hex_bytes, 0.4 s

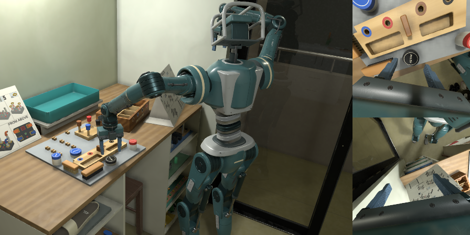R 278 397 1811, -1 100 0, -61 -1 -79, 110. L -249 786 1253, 1 100 -1, 90 0 43, 69. Base. Camera 869, 3 43 90, 100 -7 0

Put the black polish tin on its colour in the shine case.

8008008008008008000008027FB9E38008008005FB800800800
